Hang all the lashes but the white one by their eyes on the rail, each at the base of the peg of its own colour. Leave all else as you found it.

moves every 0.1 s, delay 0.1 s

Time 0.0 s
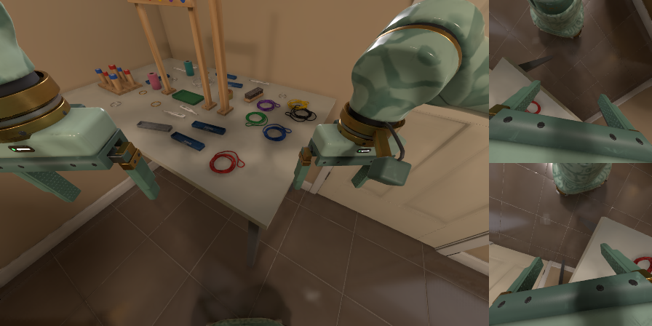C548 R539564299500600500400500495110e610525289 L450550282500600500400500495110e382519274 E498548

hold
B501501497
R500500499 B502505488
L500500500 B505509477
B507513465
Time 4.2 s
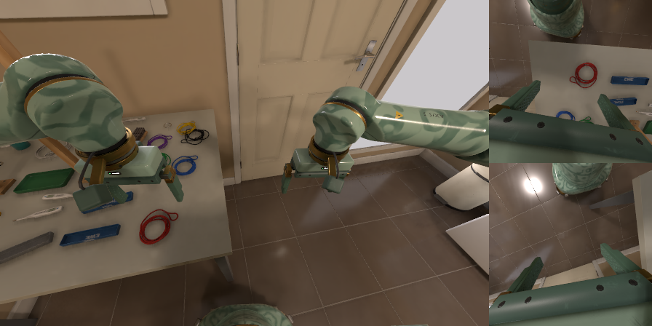C548 R539590312500600499400500495110e609537292 L449576295500600499400500495110e380531277 E498548

R500499499e499492496 L499499499e500492495
Re499494497 Le500494496
R500498500 L500498500
Re500498499 Le501498499
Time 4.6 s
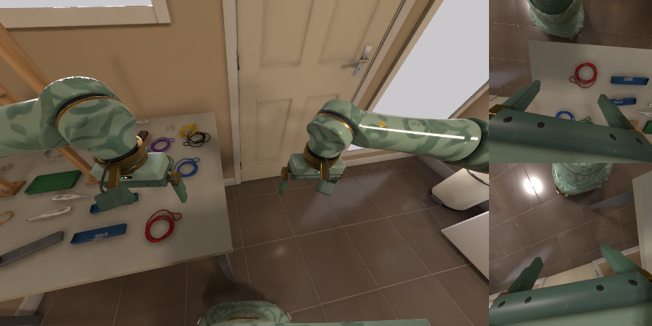C548 R538595314500600499400500496110e608540293 L449581298500600499400500495110e380534278 E498548

hold
hold
hold
hold
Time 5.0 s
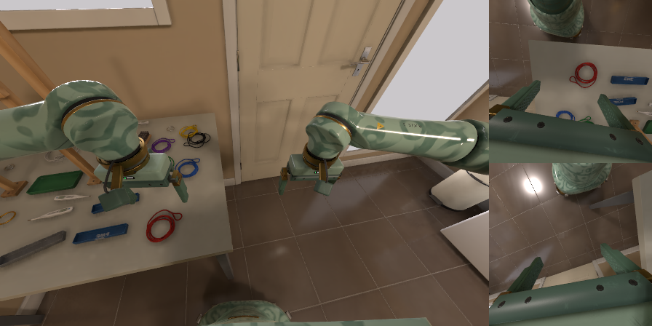C548 R538596314500600500400500495110e608540293 L449581298500600500400500495110e380535278 E498548

E503499
E520493
E550482
E585469
E614458
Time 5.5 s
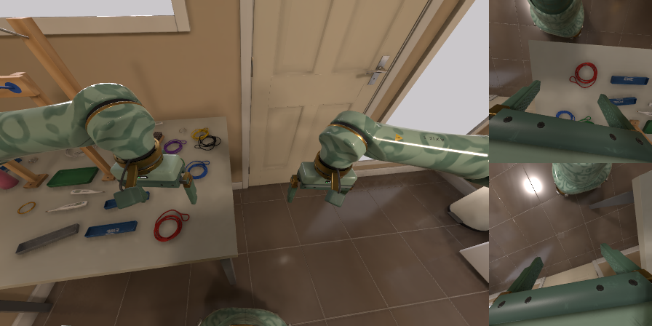C545 R551597306500600500401500512110e617541274 L461582305500600500401500511110e389536296 E508545

E630452
E630452
E614458
E582470
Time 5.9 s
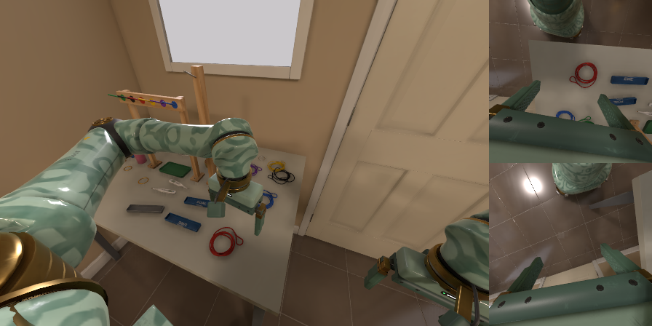C534 R583601266499600500421500561110e623545205 L504586311500600500420500561110e438540341 E538533

hold
hold
hold
hold
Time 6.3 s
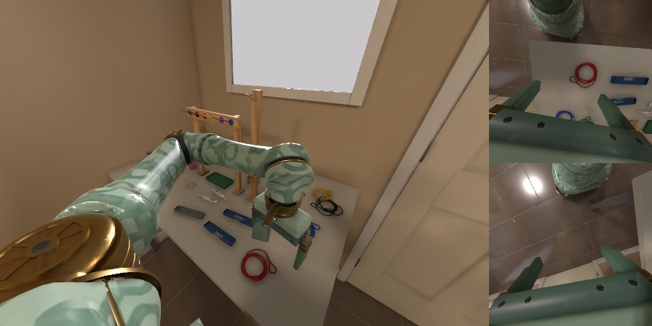C530 R588602252499600500431500573110e617547185 L517588309500600500431500572110e457541348 E547530

hold
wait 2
L500501502499492501460
L501502504497483501460
L503503505495476501460
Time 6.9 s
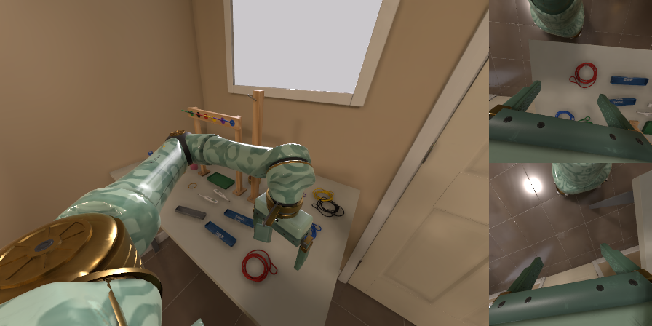C530 R588602251499600500432500573110e617547184 L517588309499600499426500567077e457542348 E548530

L503504506494472502460
L503504507494471503462
L503504507495471503500
L504504507495470504500
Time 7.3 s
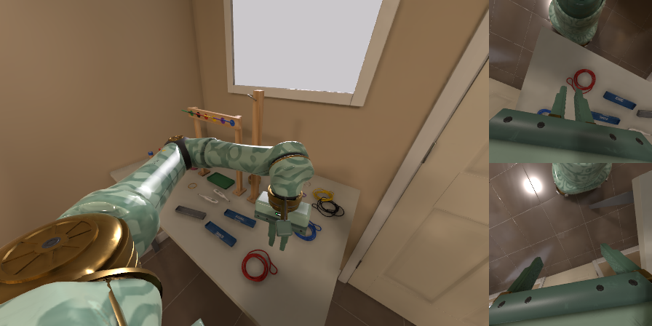C530 R588602251499600500432500573110e617547184 L519589312498600491407502538015e455545348 E548530

L504504507495470504500
L504504507495471504500
L504504508495471504500
L504504507495471505500
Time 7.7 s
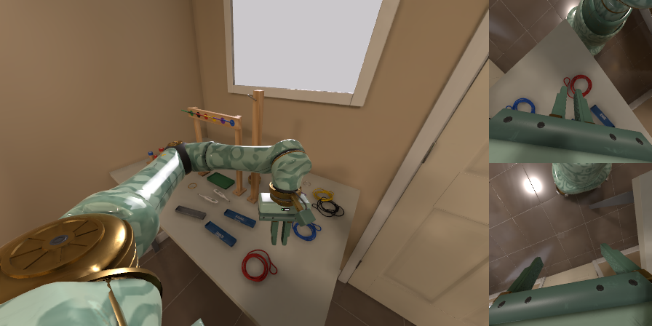C530 R588602251499600500432500573110e617547184 L521591315498598481401496490015e453550348 E548530

L504503507495471505500
L504504507496471506500
L504504508496471506500e498511498
L504504508496472506500e499512497
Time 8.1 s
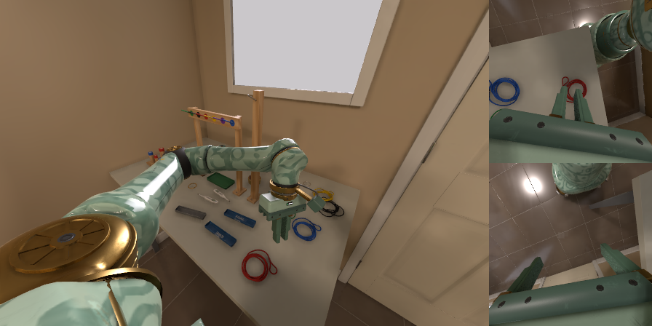C530 R588602251499600500432500573110e617547184 L522593318500597474415486450015e453554347 E548530

L504504508495472507500
L505504507495471507500
L505504508496471507500
L505504508496472508500
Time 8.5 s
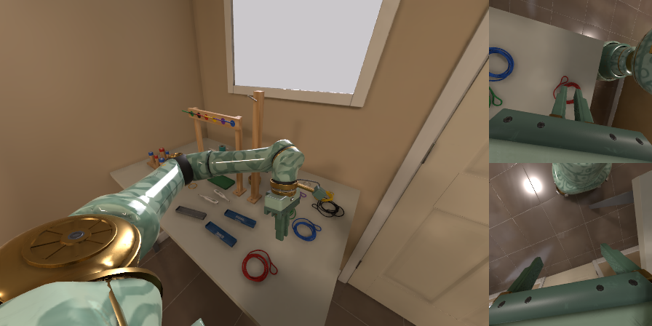C530 R588603251499600500432500573110e617547185 L525596322503594467445474421015e452558346 E548530

L504504508496472508500
L505504508496471509500
L505504509496471509500
L505504509496472509500
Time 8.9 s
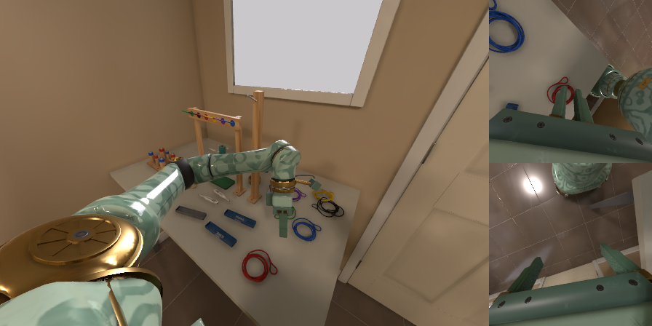C530 R588602251499600500432500573110e617547185 L527597326505593463486464408015e453561346 E548530

L505504509496472509500
L505504508496472509500
L505504509497472510500
L505505510497472510500
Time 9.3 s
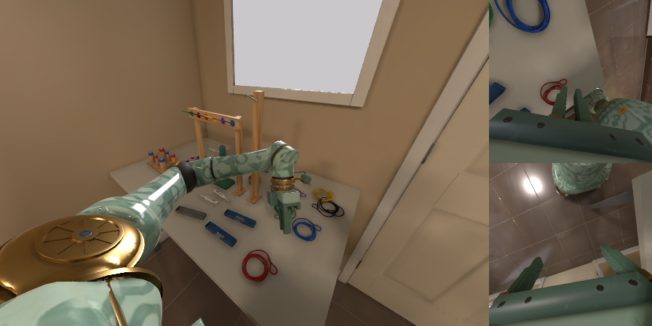C530 R588602251499600500432500573110e617547185 L529599330509591460529459413015e454563345 E548530

L506505510497472510500
L506505509497472510500
L506504510497473510500e506509497
L505505511497473511500
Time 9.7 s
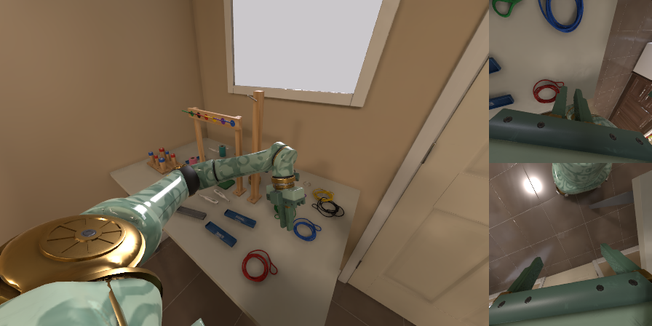C530 R588602251499600500432500573110e617547185 L532601334511591460567463435015e456566344 E548530

L506505510497472511500
L506505511498472511500
L506505511499472511500
L506505512499472511500
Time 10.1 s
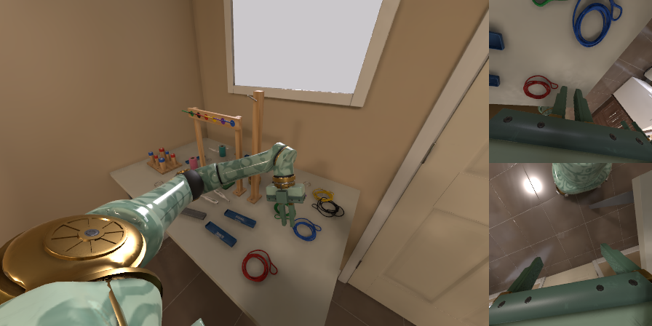C530 R588602251500600500432500573110e617547185 L534604339513591461592474470015e459568343 E548530

L506506512499472511500
L506506513500473511500
L506506513501473511500
L507506514501472511500
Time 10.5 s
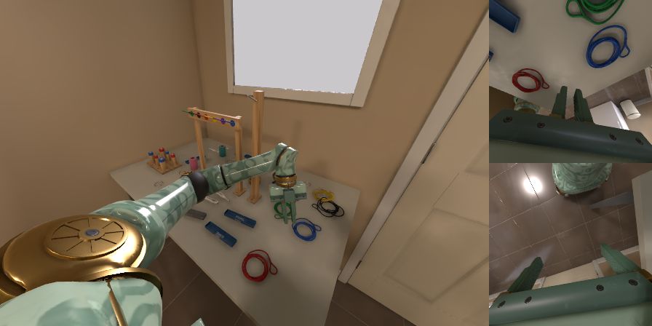C530 R588602251500600500432500573110e617547184 L537606344513592464599488505015e462569343 E548530

L507506514502472511500
L506507514503472510500
L506507514504472510500e509499500
L506508516505472509500e509493502
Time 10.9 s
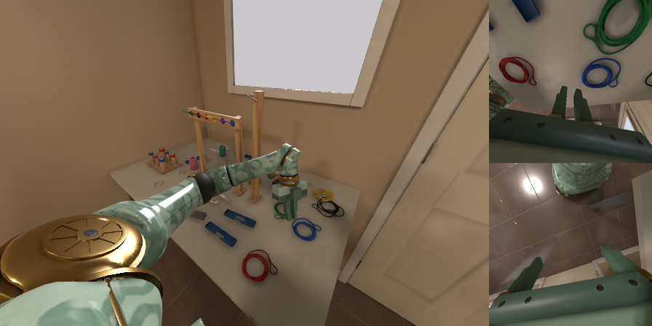C530 R588602251500600500432500573110e617547185 L540609350511595472587504549015e467570342 E548530

L507509517506472509500e509490502
L507510517507472509500e511490502
L506511517508472508500e512493501
L506512518509472507500e512492500
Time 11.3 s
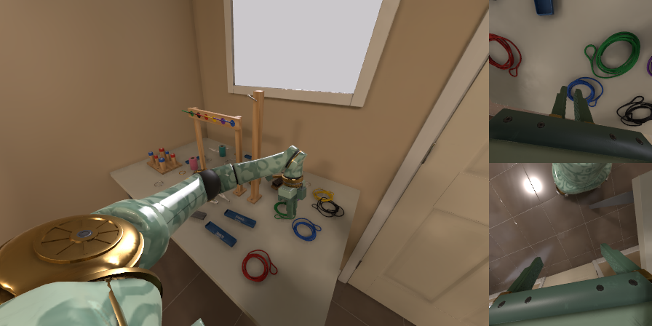C530 R588602251500600500432500573110e617547185 L543613358507599484559509580015e472566343 E548530

L506513517510474507500e513491500
L505512514509479505500e512495499
L503509510507485503500e508498499
L501503506504492501500
